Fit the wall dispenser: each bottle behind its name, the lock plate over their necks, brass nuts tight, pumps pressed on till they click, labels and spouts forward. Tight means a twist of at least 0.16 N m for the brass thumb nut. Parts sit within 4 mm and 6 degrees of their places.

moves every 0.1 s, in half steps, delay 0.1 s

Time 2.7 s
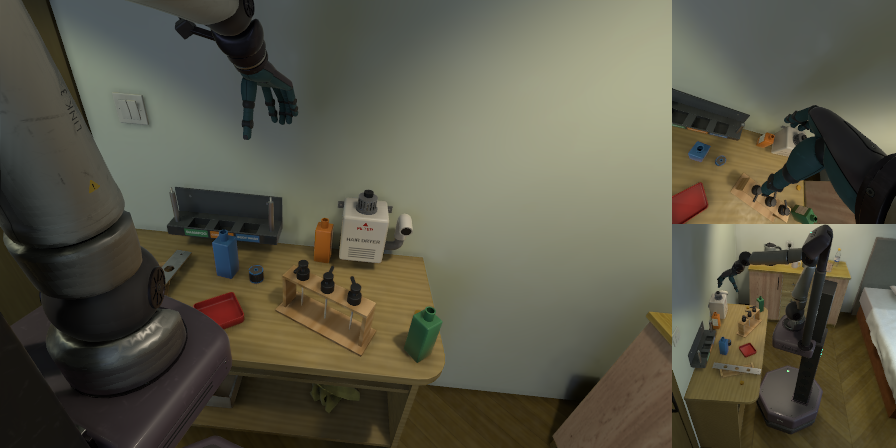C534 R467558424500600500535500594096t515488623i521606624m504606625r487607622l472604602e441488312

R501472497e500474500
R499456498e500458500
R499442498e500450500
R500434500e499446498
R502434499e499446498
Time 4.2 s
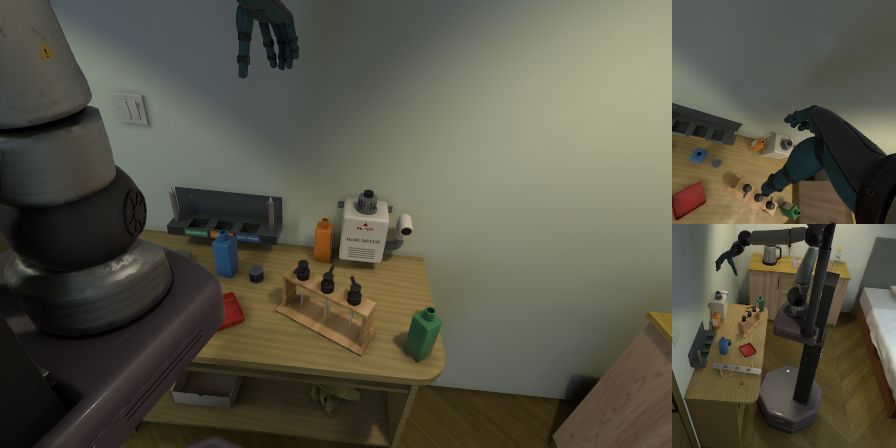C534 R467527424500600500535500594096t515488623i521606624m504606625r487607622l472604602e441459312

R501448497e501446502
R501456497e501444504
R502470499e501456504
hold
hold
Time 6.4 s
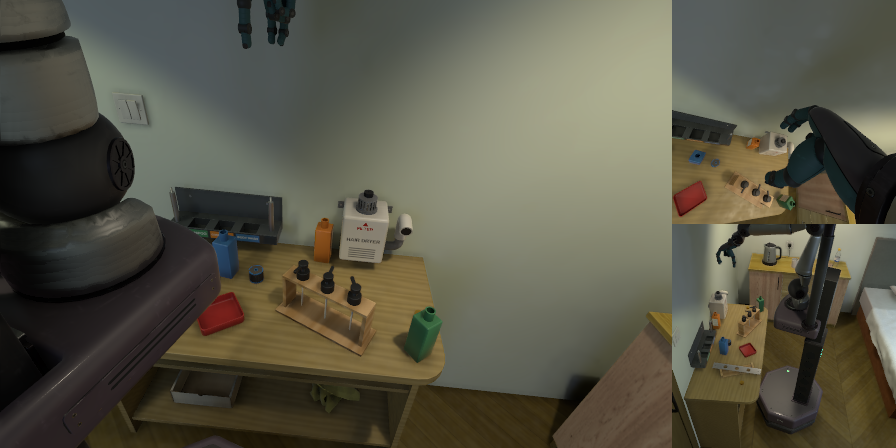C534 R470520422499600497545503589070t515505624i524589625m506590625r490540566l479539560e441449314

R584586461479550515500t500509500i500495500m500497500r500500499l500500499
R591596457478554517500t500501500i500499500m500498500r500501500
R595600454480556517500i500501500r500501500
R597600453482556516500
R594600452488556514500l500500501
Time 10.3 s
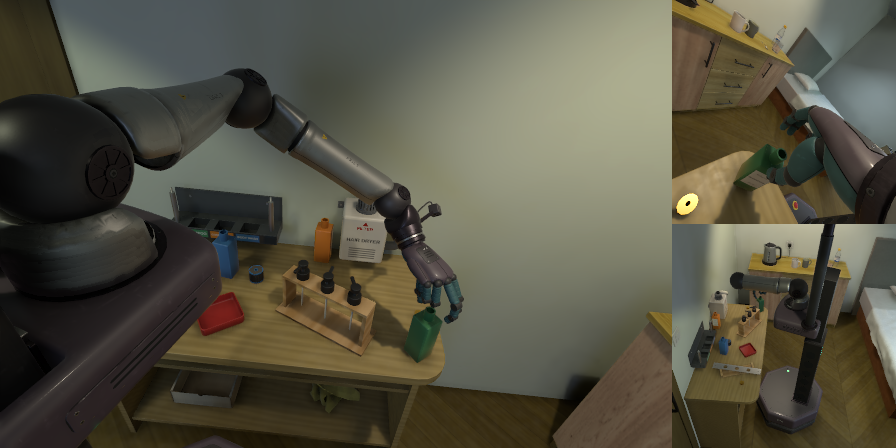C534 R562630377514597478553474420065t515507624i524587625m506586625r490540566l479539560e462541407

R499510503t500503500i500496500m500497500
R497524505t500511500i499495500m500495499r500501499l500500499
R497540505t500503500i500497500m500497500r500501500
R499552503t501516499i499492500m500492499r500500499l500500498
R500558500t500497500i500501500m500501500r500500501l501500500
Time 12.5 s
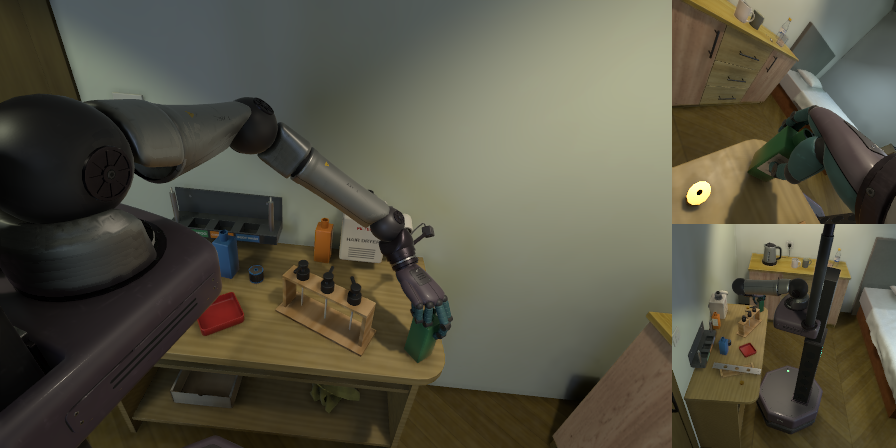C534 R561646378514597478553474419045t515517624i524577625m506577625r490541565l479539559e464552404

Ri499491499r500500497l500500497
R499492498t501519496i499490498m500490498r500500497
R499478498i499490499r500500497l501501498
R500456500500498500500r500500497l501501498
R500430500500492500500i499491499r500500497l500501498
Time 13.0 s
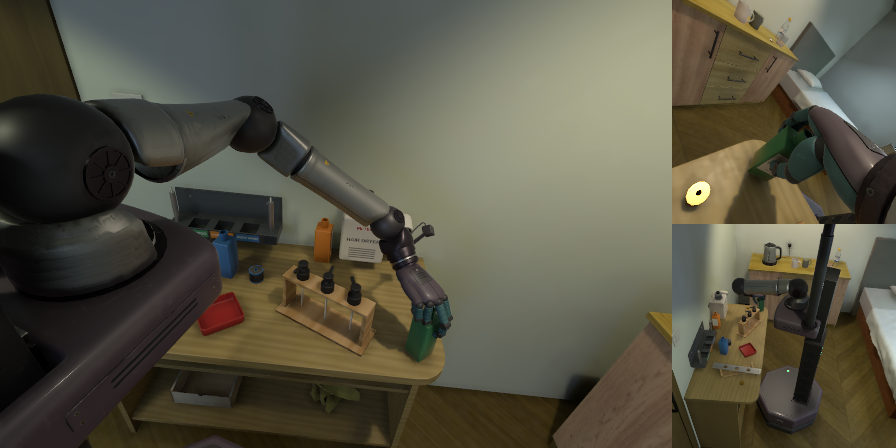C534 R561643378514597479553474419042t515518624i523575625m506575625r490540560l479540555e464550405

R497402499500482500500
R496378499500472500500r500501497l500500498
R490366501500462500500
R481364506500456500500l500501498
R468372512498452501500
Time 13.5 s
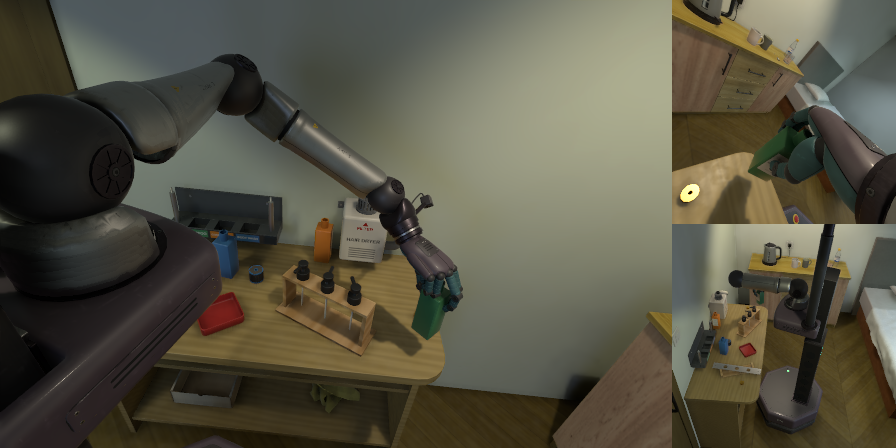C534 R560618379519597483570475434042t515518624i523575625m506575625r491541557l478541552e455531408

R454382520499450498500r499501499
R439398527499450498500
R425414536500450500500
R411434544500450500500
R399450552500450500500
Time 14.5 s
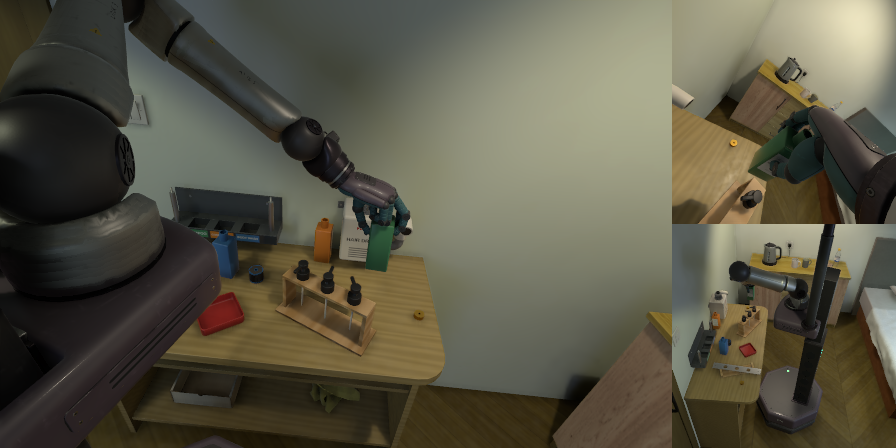C534 R522597400526596498596474492042t515518624i523575625m506575625r490542556l478542551e414502398

R375502568501456502500
R375502568501456502500
R375502568501456502500
R375502568500456500500
R373502569500456500500
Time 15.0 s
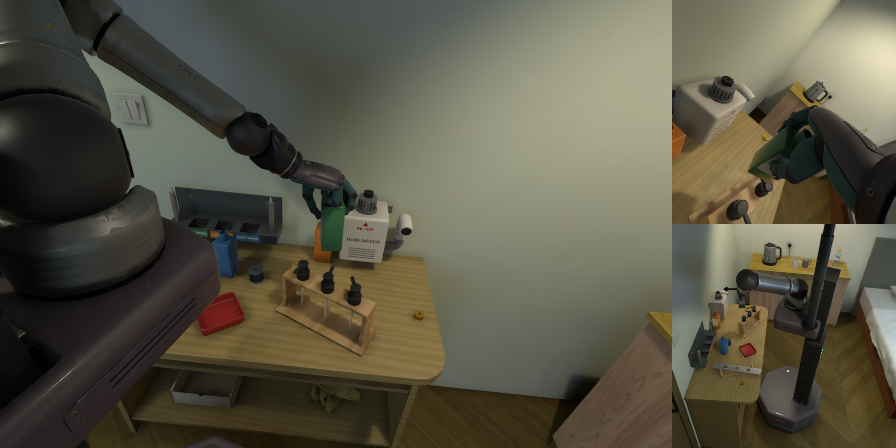C534 R500597413526597505595474519042t515518624i523575625m506575625r490542556l478542551e393501387

R374502566500456500500
R375502568501456502500
R375502568501456502500
R373500569501456502500
R375500568500456500500
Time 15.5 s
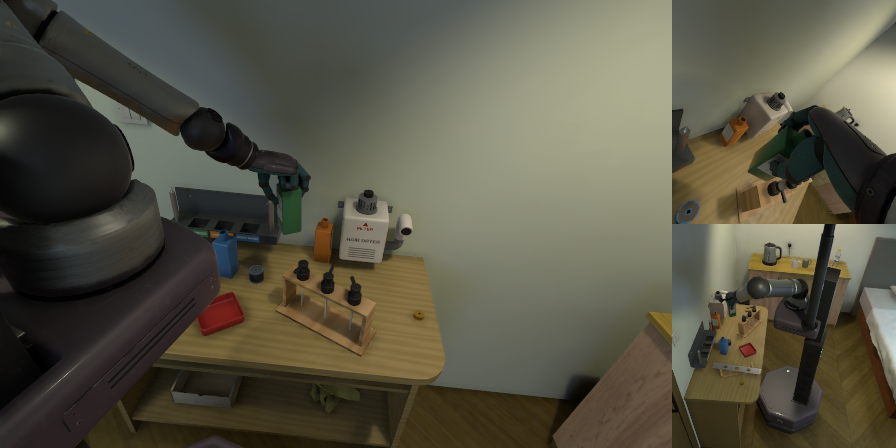C534 R474598427523597512585474547042t515518624i523575625m506575625r490542556l478542551e379500374

R375500568500456500500
R375502568500456500500
R375502568500456500500
R375500568501456502500
R375500568501456502500
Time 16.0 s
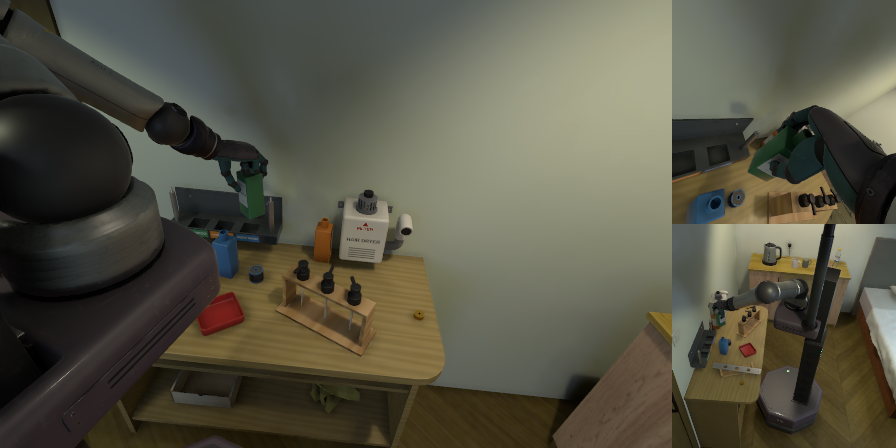C534 R448598442518597518567474570042t515518624i523575625m506575625r490542556l478542551e372500365

R375500568501456502500t502519496m499492498r500501500
R375502570500454500500
R378510567500454500500e492510496
R385524563500452500500e497520509
R399544554501450502500e499534525
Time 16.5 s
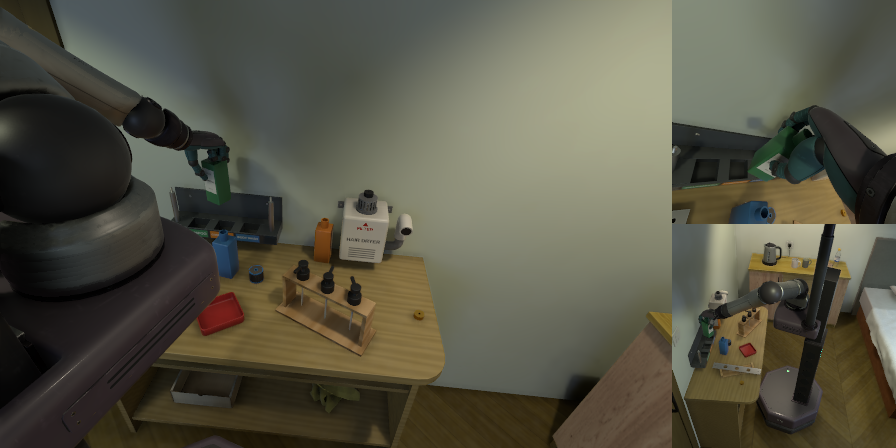C534 R421601457511597523538475589042t515518624i523575625m506575625r490543556l478542551e371501363

R416566547501450502500e502548539
R437580534503452501500e502564546
R458590521503458501500e502574547
R478584511501466502500e502572541
R491568505501474502500e504562534
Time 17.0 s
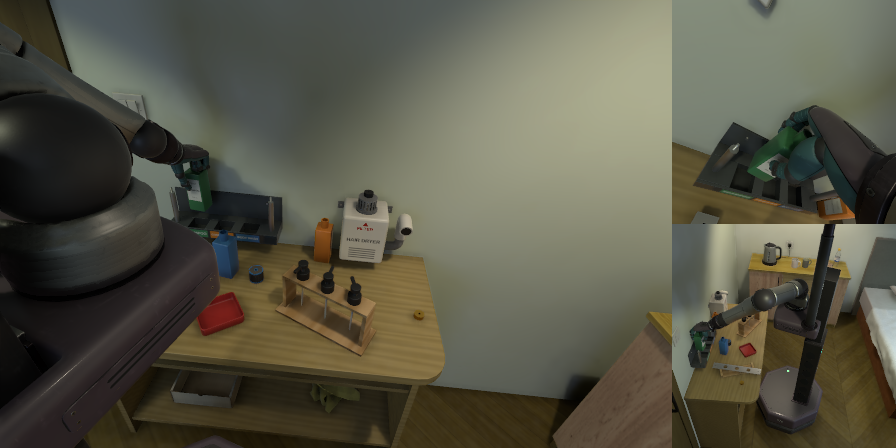C534 R410617463504596526511474596042t516518624i523575625m505575625r490543556l478542551e371512371

R495548506e506542525
R499528504498490501500e508522519
Re508504512
hold
Rt500519496m501493498
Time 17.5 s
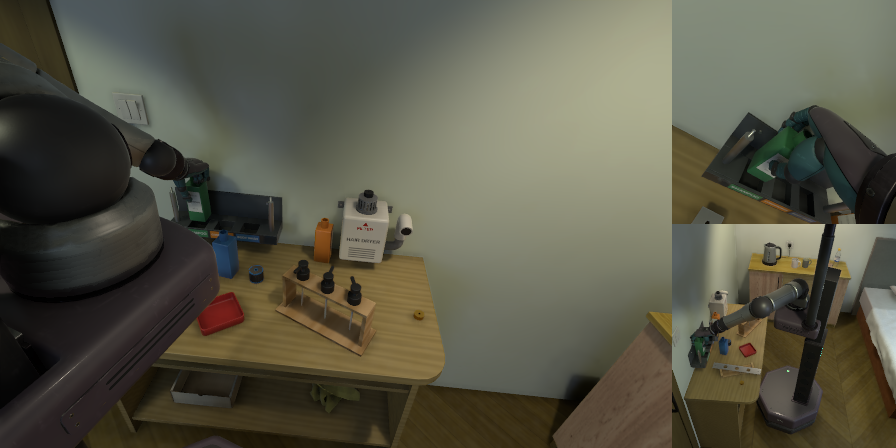C534 R410621463502596527506473596042t516518624i523575625m505574625r490543556l478542551e371519373

hold
hold
hold
R499500498494496500500
R498502492492494500500
R498506488492494500500
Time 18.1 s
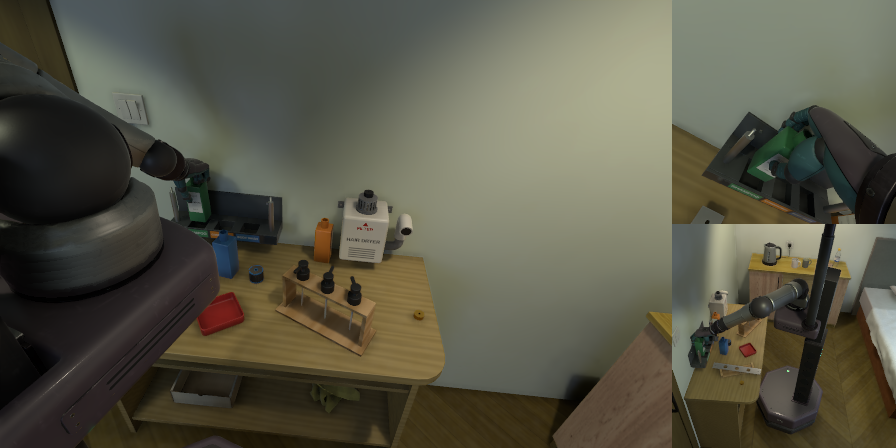C534 R409622463502597526504474597042t516518624i523575625m506575625r490543556l478542551e371518373

R500508485494496500500
R500514487496498499500
R501518491496498499500
R503522495
R503526497
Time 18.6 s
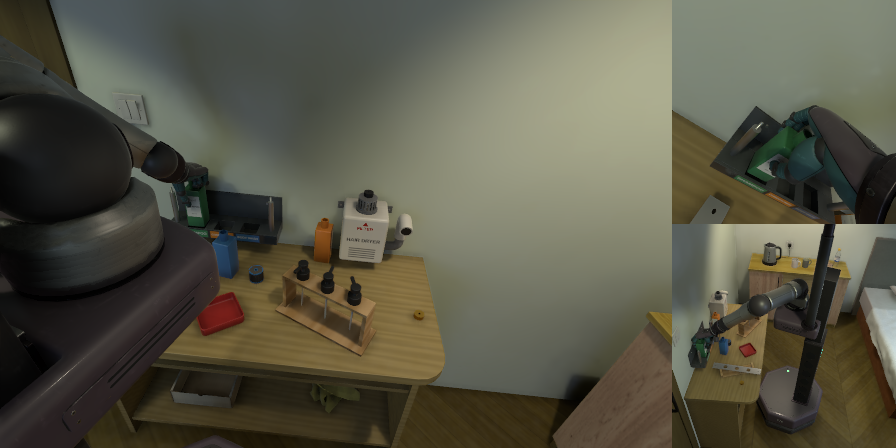C534 R409625461501597522502478597042t515518624i523575625m506575625r490543556l478542551e372518375

R501528497
R501526497
R501518497502500499500
hold
Rt499519496i500491498
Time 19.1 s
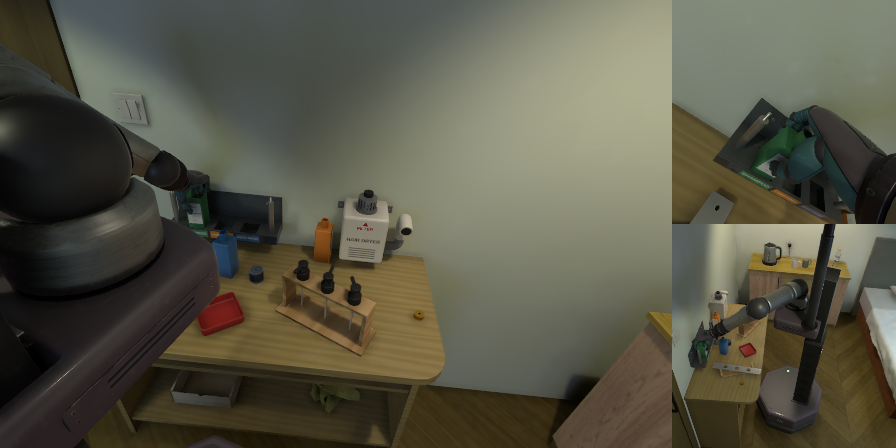C534 R409630461501597522502478597042t515518624i523575625m506575625r490543556l478542551e372523375

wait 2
Rt500509499i500496500m500496500
Rt501500500i499500500m500500501
R500498500t500498500i500502500m500502500
Rt500496500i500504500m500504500
Rt500493500i500508500m500508499r500499502l500499501
Rt499493500r500499504l500498504
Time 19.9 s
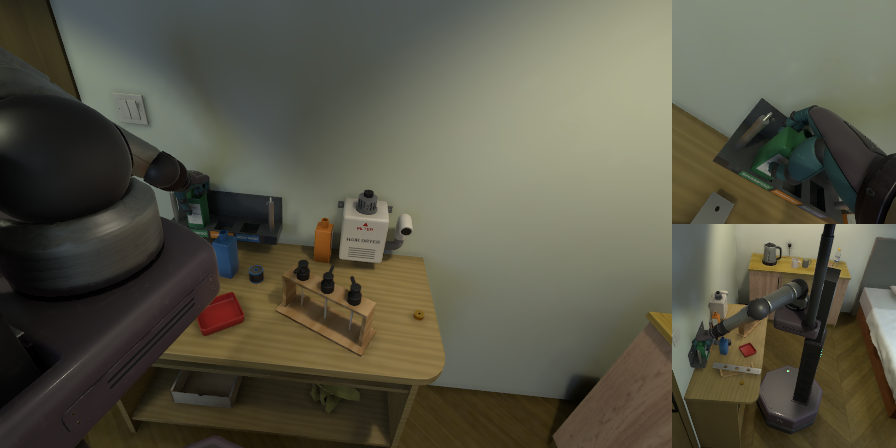C534 R409630461501597522502478597049t515514624i524579625m506578626r490543556l478542551e372523375

Rt500496500i500504500l500499503
Rt500499500m500504500r500499506l501499506
Rm500504501r500499505
Rm500505501r500499505l501499504
Rr500500502
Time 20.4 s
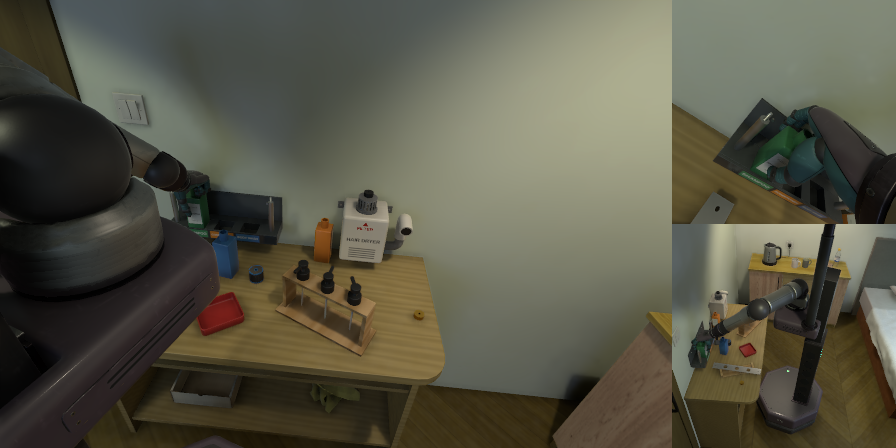C534 R409630461502597523502477597059t515509624i524584625m506582625r490541564l479539558e372523375

Rm500505500r500500502
hold
Rm500505500
Rm500505500
Rm500505500
Rm500506500
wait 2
R502486499500502500500
R508472498500506500500r500499501
R525450492499512498500
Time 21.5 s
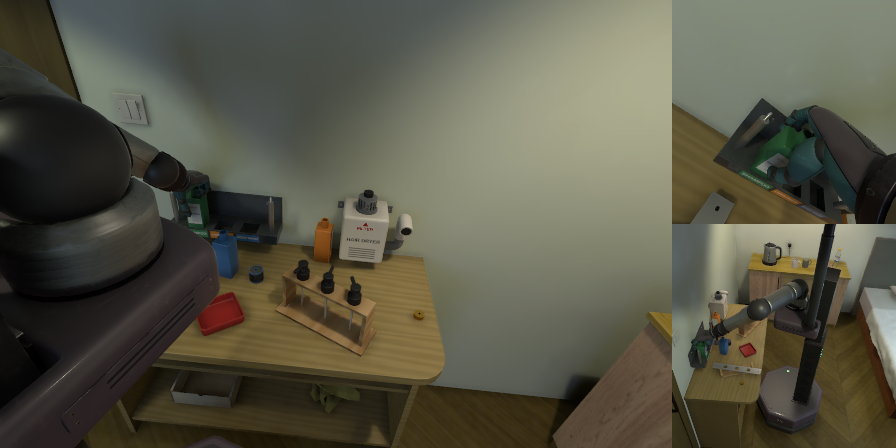C534 R409629461502597523503477597061t515509624i524584625m506587625r490540566l479539560e372522375

R548438485499518498500m500498500r500500499
R580442475497522497500m500497500r500501499e515446500
R609452466497524497500m500496500
R628464460496526495500
R636470458499526496500
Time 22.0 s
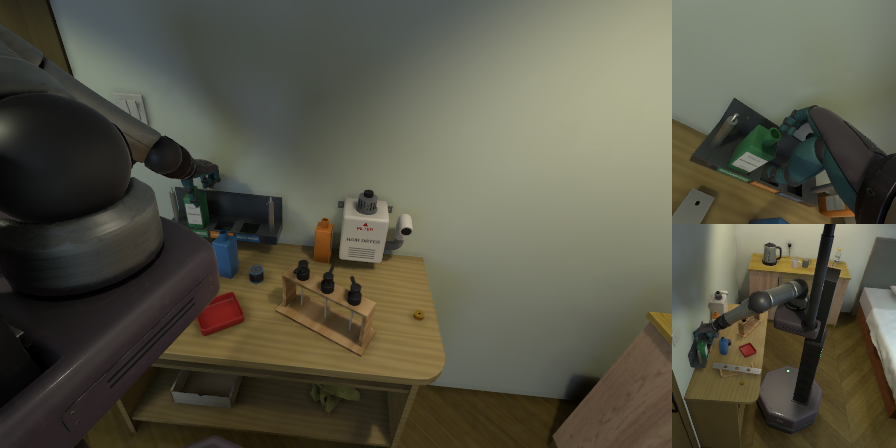C534 R422619457506598521515478596060t515509624i524584625m506585625r490540566l479539559e375512376

R639472457499526496500
R639472457499526496500e543484537
R641472454496526495500e547480538
R639472455496526495500e550482539
R639472457496526495500e557480541
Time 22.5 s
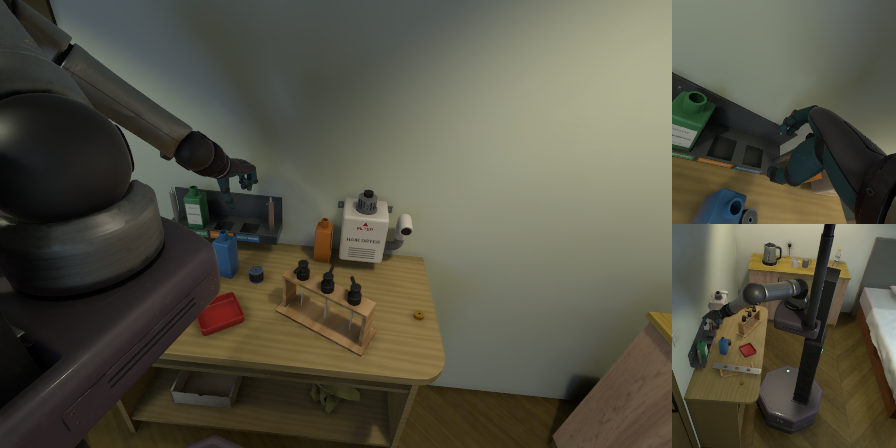C534 R450614449513598518531479593060t515509624i524584625m506584625r490540566l479539559e384508383

R639474457497528497500e564482543
R643476460497528497500e569486546
R642482466496530495500
R643496483496532495500
R639516503494536495500
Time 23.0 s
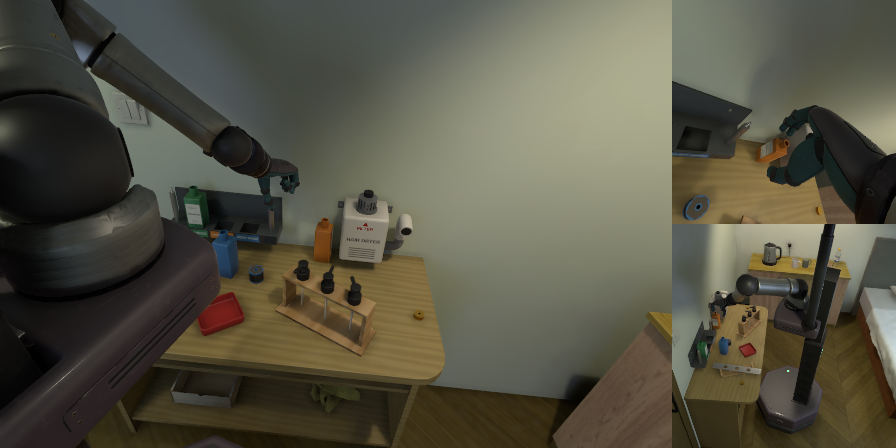C534 R478609442518598512548480585060t515509624i524584625m506584625r490540566l479539559e398505392

R622542529494538495500
R600564553494538495500
R569574567494534495500
R543574571497528497500
R522560558497520497500
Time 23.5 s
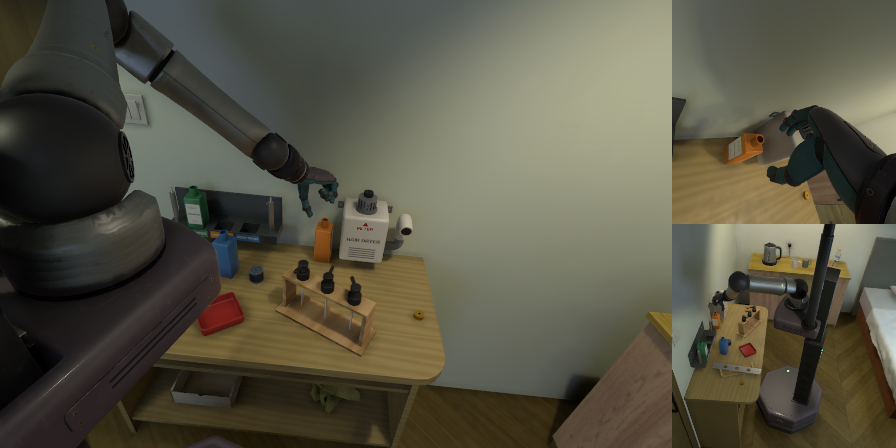C534 R501621451523597502568482571060t515509624i524584625m506584625r490540566l479539559e412516402

R511546543497514499500
R503526524
hold
hold
hold
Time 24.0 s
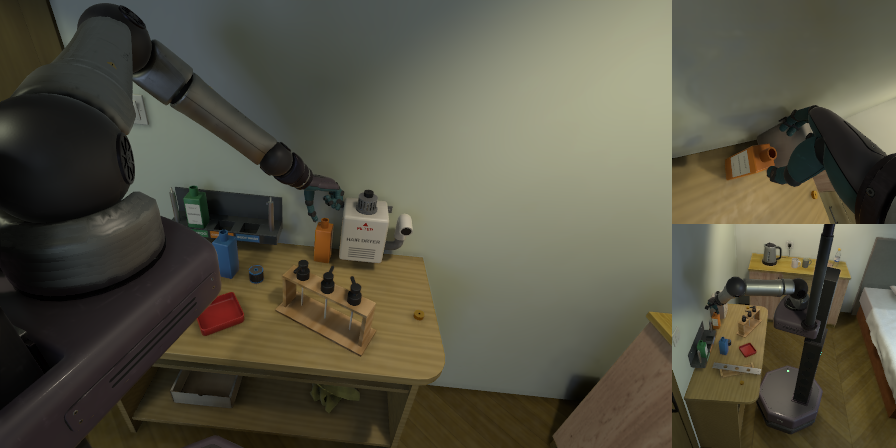C534 R502627456524597500573482566060t515509624i524584625m506584625r490540566l479539559e414522404

hold
R501508497t500512500i500488500m500488500
R501518497t500505500i500498500m500498500
R501530497i500497500m500497500
R501534497t500503500i500495500m500495500
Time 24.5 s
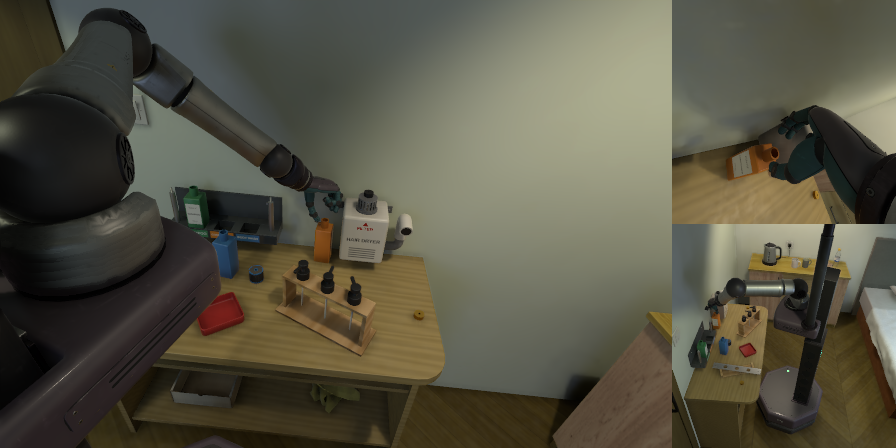C534 R502629457524597500573482566049t515515624i524579625m506580625r490540566l479539559e414524405

R501534497i500495500m500495500
R501528497t500504500i500495500m500495500
R501518497
Rt500509499i499494499m500495499r500500498l500500499
Rt500503500i500498500m500498500r500499500l500501500
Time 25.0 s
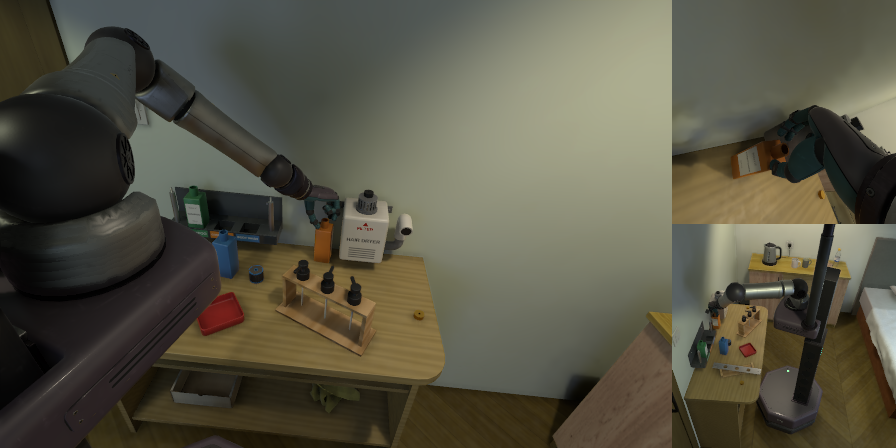C534 R502634457524597500573482567036t515521624i524572625m506572625r490541566l479539559e413529405

Rt501509498i500496499m500495498r500500498l500500499
Rt500496500i500503500m500502500r500500501l500500501
Rt500495501
Rt500500501i500497500m500497501
Ri500497501m500496501
Rt500504500i500496500m500496500
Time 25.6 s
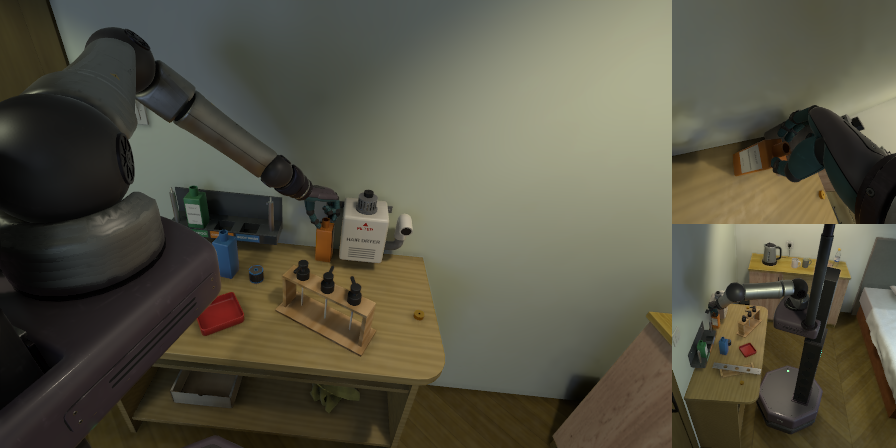C534 R502634457524597500573482566028t515526624i523569625m506568625r490540566l479539560e414530405

Rt500504500i500496500m500495500
Ri500495500m500495500
Rt500503500i500496500m499500500
Rt500503500i500495500m500502500
Rt500503500i500495500
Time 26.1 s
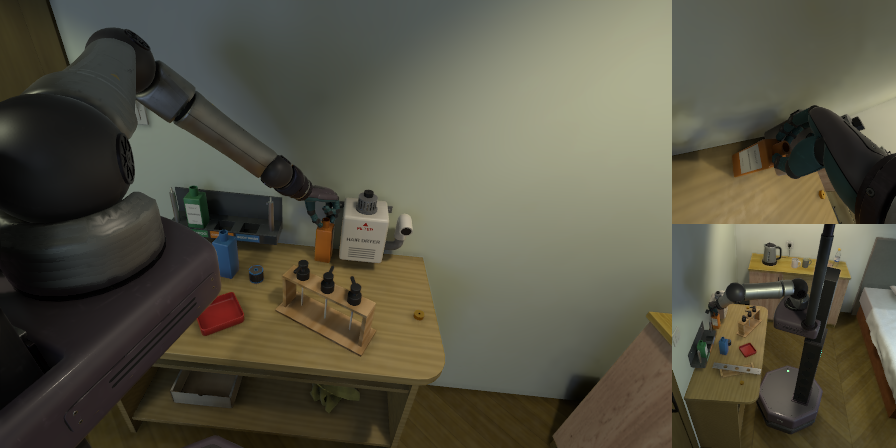C534 R502634457524597500573482566020t515530624i523563625m506565625r490540566l479539560e413530405

Rt500503500i500495500
Rt500499500i500499500m500499500
Rt501507498i499497498m500495498r500500499l500500499
Rt501511497i499495498m500494498r500500497l501500497
R501496497
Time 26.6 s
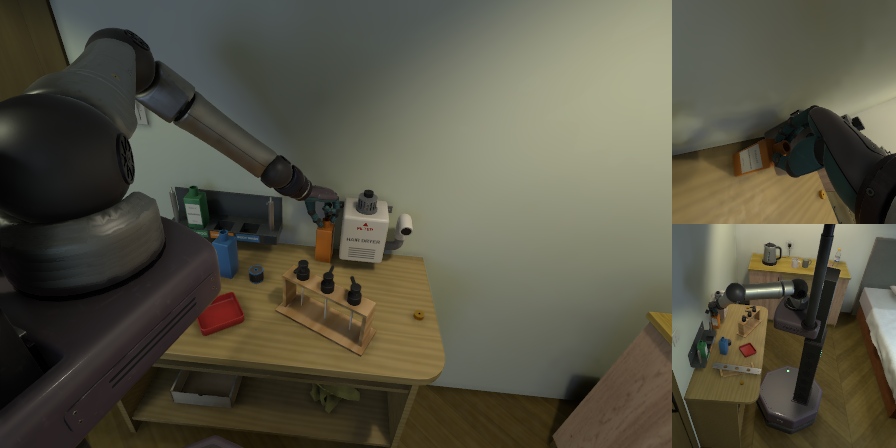C534 R502634457524597500573482566016t515532624i523560625m506565625r490540565l478539559e413530405

R501484497t501512496i499494498m500495498r500500497l501501497
R501470496t501514495i499493497m499493497r500500497l501500497
R499452482502494499500t501515495m499492497r500500497l500500498
R495438464502488499500t501516495i499492498r500500497l500500498
R484430434500472500500t501517494m500491497r500500497l500500498e471440480
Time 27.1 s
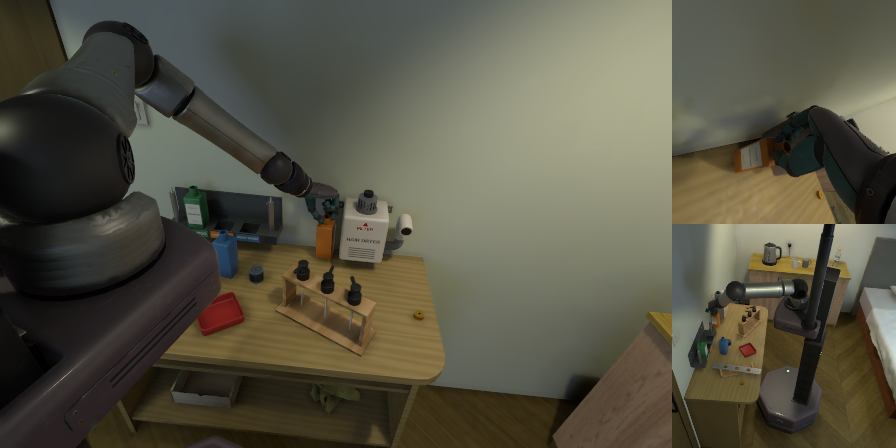C534 R502628455524597501571482568013t516534624i524559625m506564625r490540560l479540555e412524404

R470426411500460500500t502520493i498491497m500490496l500501498e458440473
R445424404500448500500t502522492i498489496m500488496r500501498l500501498
R423420413500444500500
R403420436500442500500t502523491i498489496m500488495l500501499
R389422459499444503500r499501499l500501499e446424446
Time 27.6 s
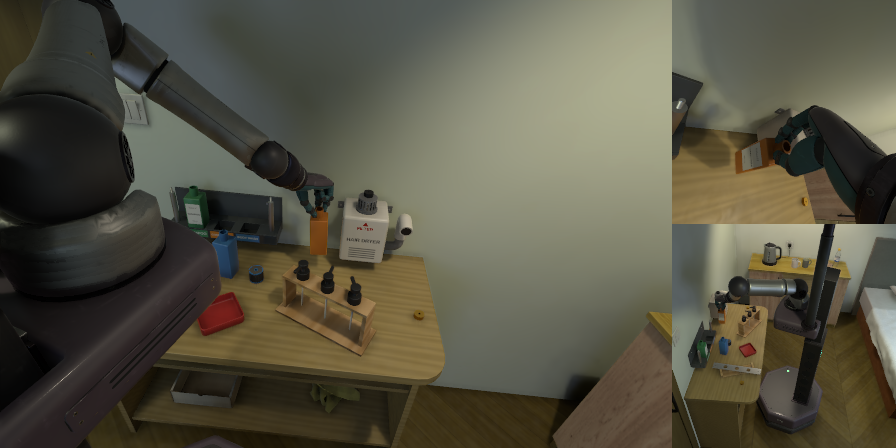C534 R493615440524597508548481586012t516534624i524558625m506564625r491541557l479541552e402512397

R380424478499448503500
R375424488499450503500
R372426493501450502500r500502499
R373426495500450500500e460416418
R374428497500450500500e466420416
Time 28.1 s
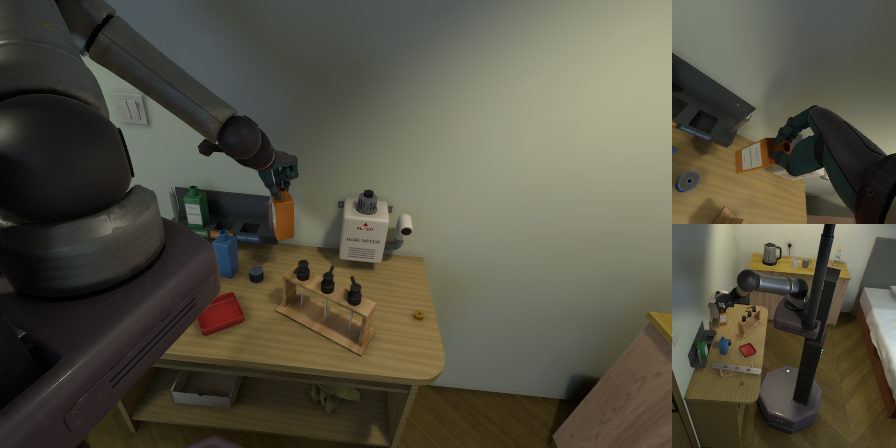C534 R468600437519597515515482597012t516534624i524558625m506564625r490542556l478542551e392495383

R373432502500448500500e477424417
R371442510501442502500e489434430
R372458521501436502500e497452451
R382488539500428500500e506488494
R398520555500424500500e511526536
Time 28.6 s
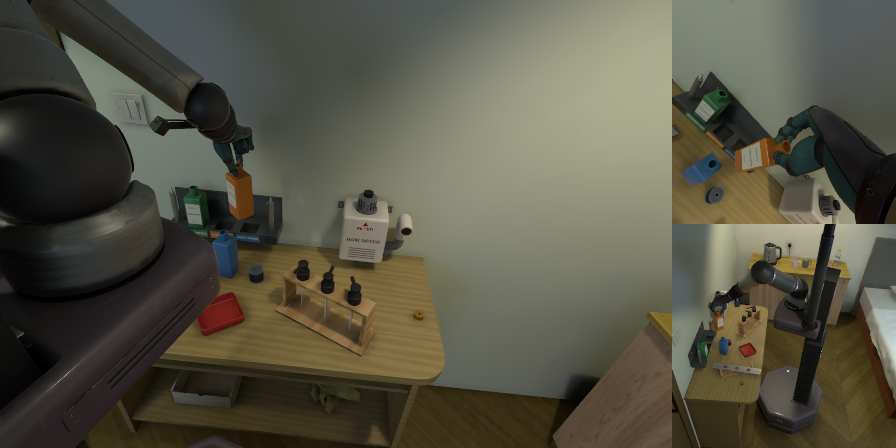C534 R442588439512597521477482596012t516534624i524558625m506564625r490543556l478542551e389484371

R426556571500426500500e522566577
R453582577499432503500e533594601
R476592572499442503500e540606603
R494588563501454502500
R502570546501468502500
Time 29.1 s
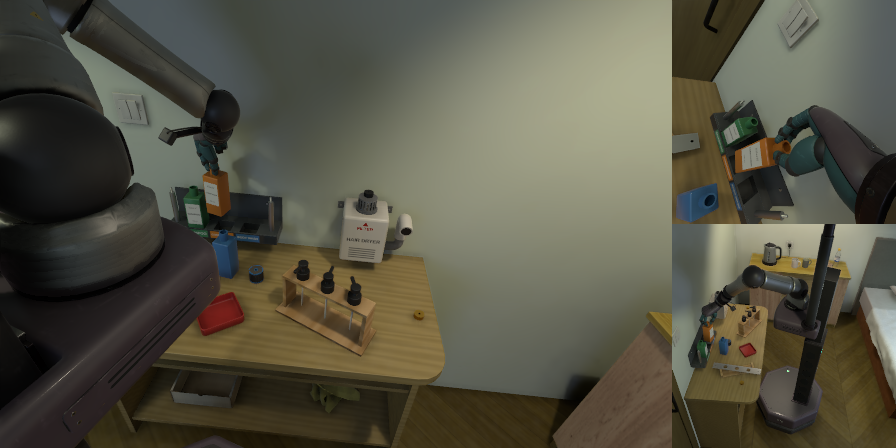C534 R429601454501597524435483574012t516534624i524558625m506564625r490543556l478542551e395499388

R504550532501478502500
R503530518
hold
hold
hold
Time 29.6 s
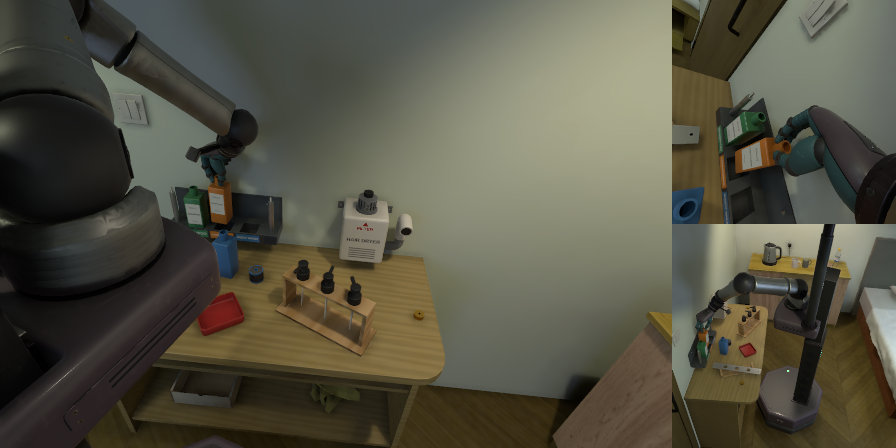C534 R429609459497597523427482566012t516534624i524558625m506564625r490543556l478542551e398507393

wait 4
R503496497
hold
hold
R503504495499494498500
R503510491496488495500
R503516491496486493500
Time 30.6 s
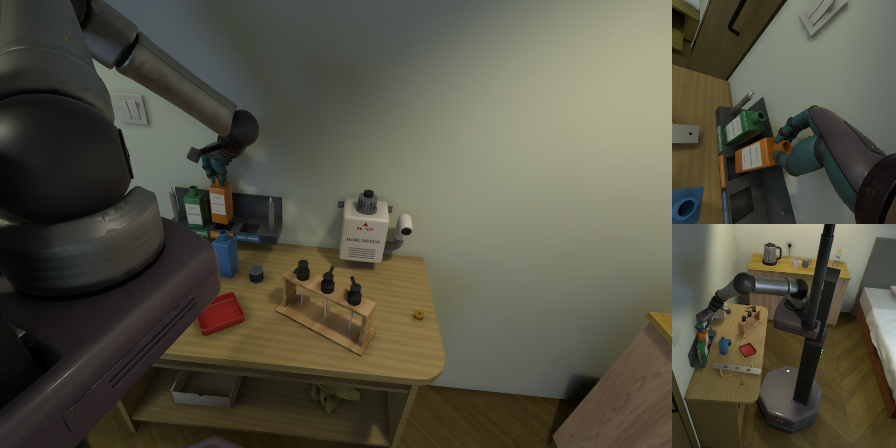C534 R429610459498597523426483565012t516534624i524558625m506564625r490543556l478542551e399507394

R503520491494486494500
R502526493t501523490i498490496
R501530496
R501534496
R501532497
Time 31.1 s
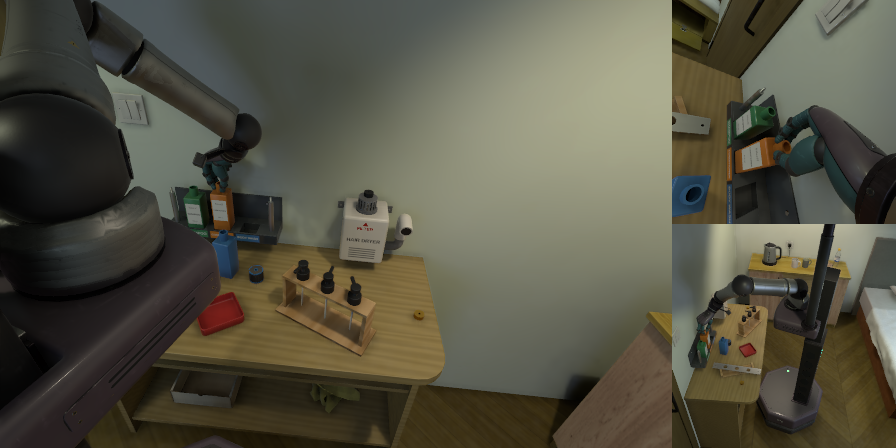C534 R430615458499598520421487560012t515534623i524558625m507564625r490543556l478542551e400511396

R501522497
hold
hold
hold
Rt501517494i499493498m499491497
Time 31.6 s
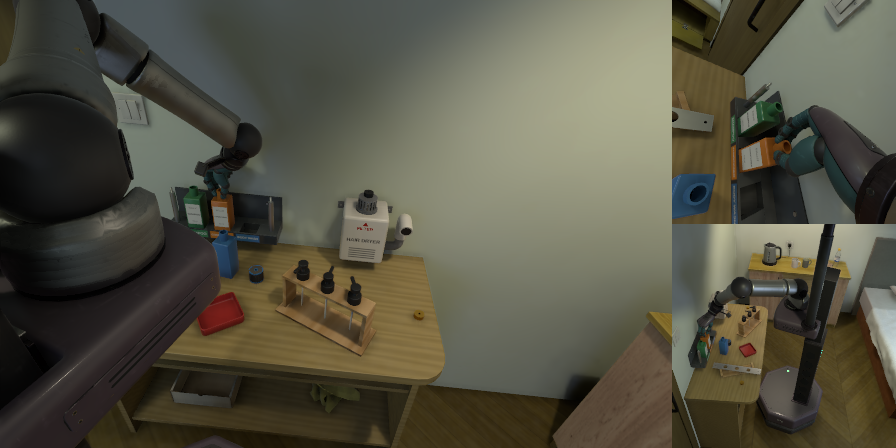C534 R430618458499598520421487560012t515534623i524558625m507564625r490543556l478542551e400513397

Rt500506498i500498499m500497499
Rt500499500i500501500m500501500
Rt500497500i500503500m500503500
Rt500496500i500505500m500505500
Rt500490500i500512500m500509500r500498504l500499501
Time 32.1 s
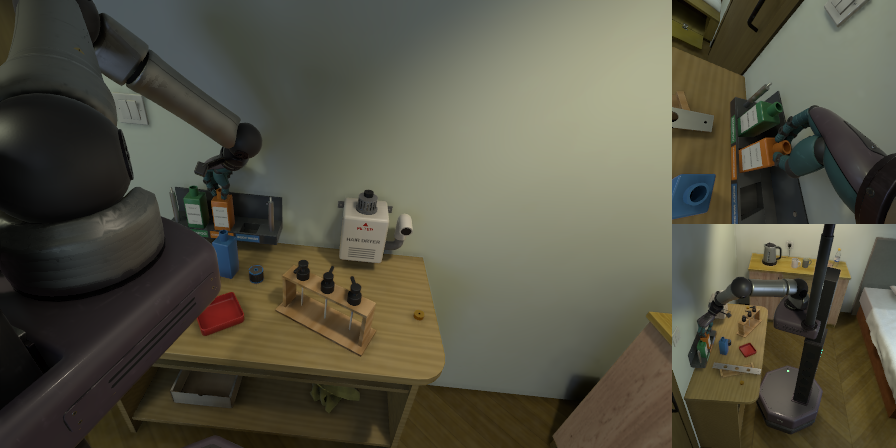C534 R430618458499598520421487560019t515531624i524561625m506567625r490543556l478542551e400513397

Ri500510500m500505500r500499503l501498505
Rt500494500m500501500r500498507l500499504
Rr500500504l500499503
Rm500499500r500500504l500500502
Rr500500502
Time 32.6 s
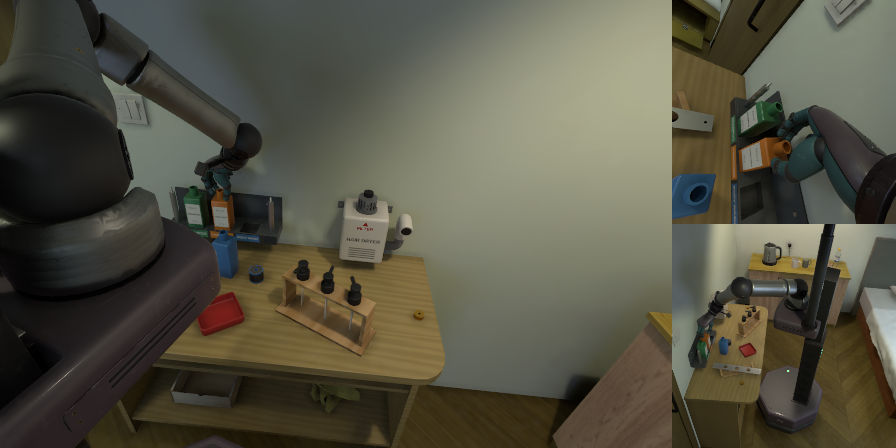C534 R430618458499598520421487560034t515522624i524571625m506571625r490541564l478540557e400513397

Rr500500502l500500502
hold
Rr500499502l500500502
hold
Rl501500501
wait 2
R501486497500490500500t500499500i500501500m500501500l500499501e500500500
R503476495498480501500e508500504
R507464487494460502500t500499501e520500511
R511460476489444504500e533502517
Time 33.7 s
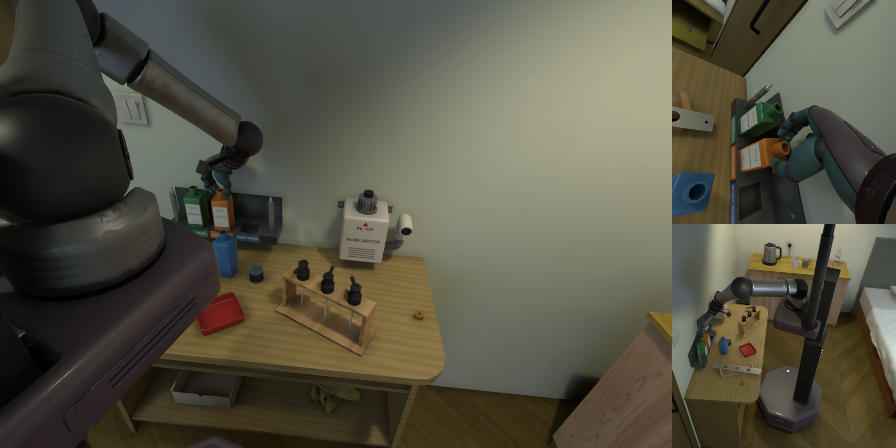C534 R430616457497598519415488552036t515521624i524572625m506572625r490540566l478539560e401513397

R517470459487430504500e541514523
R523486440484424503500
R527504425484420501500
R528516416483418499500
R528528416482418497500
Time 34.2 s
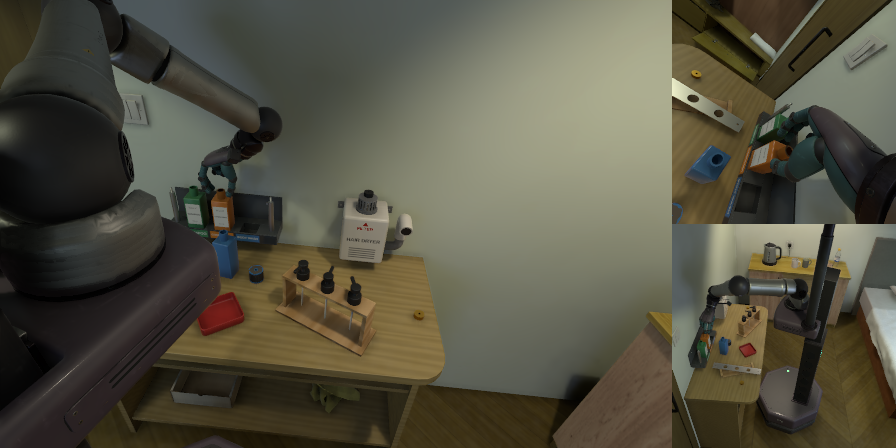C534 R433613448490599507401490510037t515521625i524572625m506572625r490540566l478539560e408517401

R526536423482418497500
R520548437484420495500
R515554454486426494500e508558512
R508552472488440495500e509544508
R504542484492458496500e509538508
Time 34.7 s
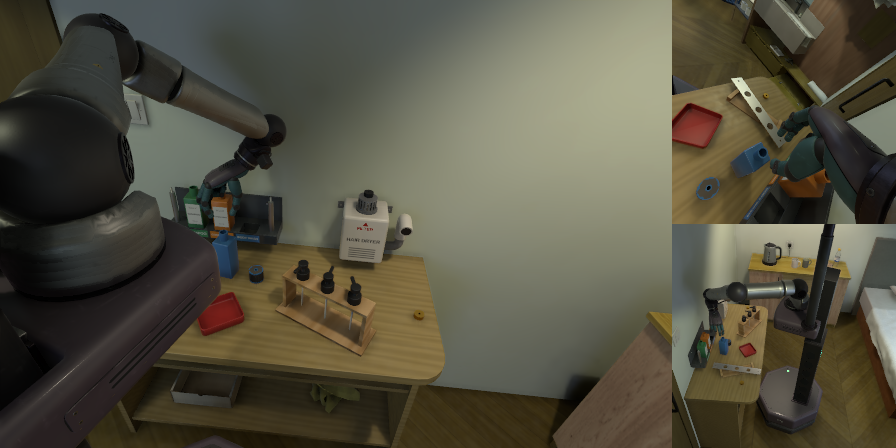C534 R437622434494599492410491458037t515521625i524572625m506572625r490540566l478539560e409528404

R502526493495476497500e503522501
R501512496497488499500e500512500
Re500506500
hold
hold
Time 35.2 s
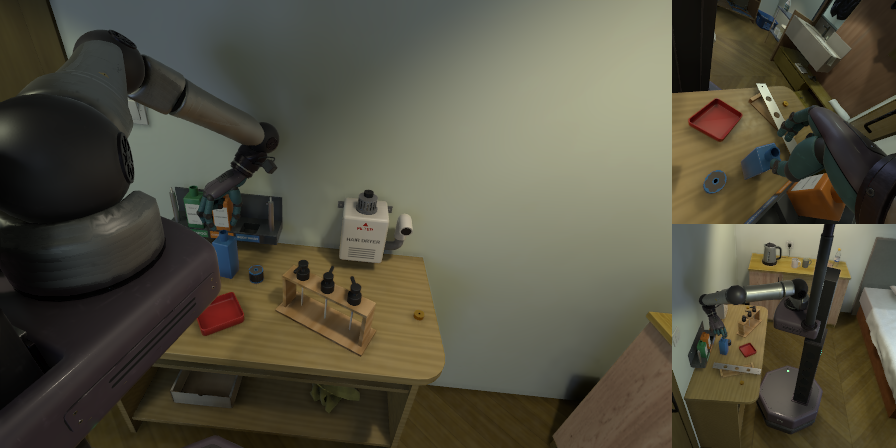C534 R437626433497599488417491446037t515521625i524572625m506572625r490540566l478539560e410531404

hold
R499508498
R497518499
R497530499
R498536501
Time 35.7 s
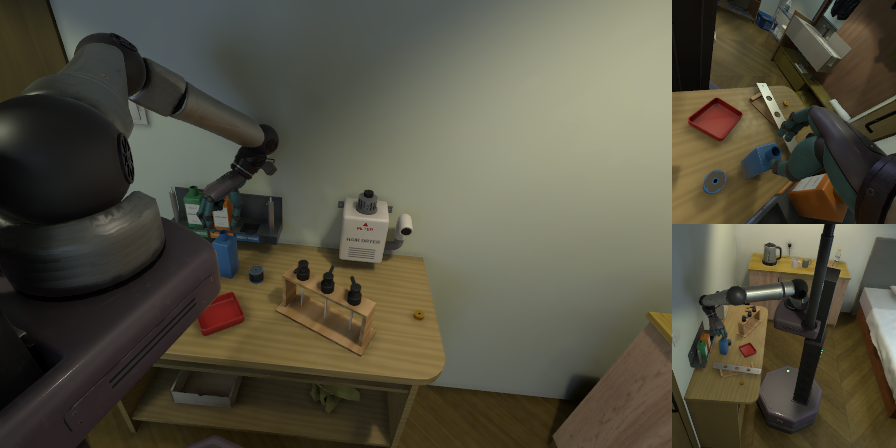C534 R437629433497599488417491446037t515521625i524572625m506572625r490540566l478539560e410533404

R500534500
R499528498
R501518497
hold
hold
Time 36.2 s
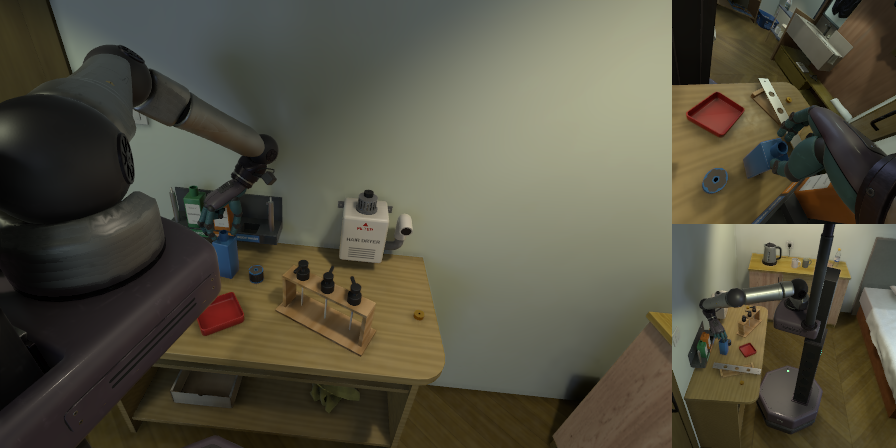C534 R437634433497599488417491446037t515521625i524572625m506572625r490540566l478539560e411536405

R501500497
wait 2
Rt500506500i500496500m500495500
hold
Rt500506500i500496500m500495500
Rt500505500i500496500m500495500
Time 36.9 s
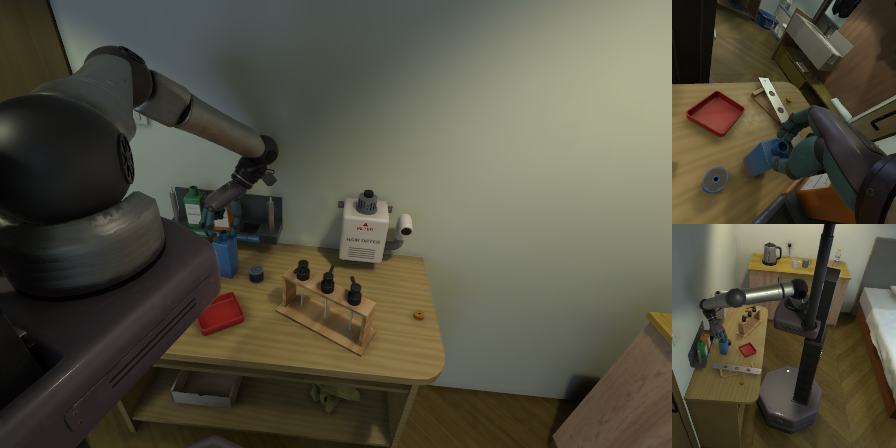C534 R437634433497599488417491446027t515526625i524568625m506567625r490540566l478539560e411536405

Rt500505500i500496500m500495500
Rt500505500i500496500m500495500
Rt500505500i500496500m500495500
Rt500501500i500496501m500499500
Ri500496500
